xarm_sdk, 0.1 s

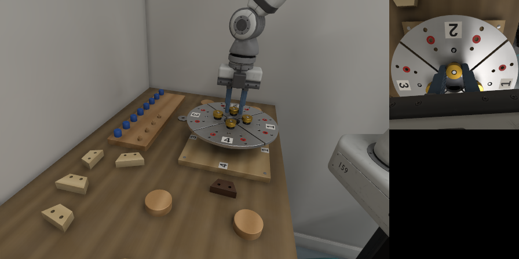R 395 -242 113, 0 0 -100, -97 26 0, 27. Base. Camera 575 338 388, -10 -86 -51, -99 9 6
arm.set_servo_cartesian([394.6, -242.4, 113.4, 180.0, 0.2, -105.0])
arm.set_gripper_position(206)
base.move(0.0, 0.0, 0.0)

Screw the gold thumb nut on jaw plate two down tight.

arm.set_servo_cartesian([393.8, -242.9, 113.2, 180.0, 0.2, -131.0])
arm.set_gripper_position(0)
base.move(0.2, 0.0, 0.0)
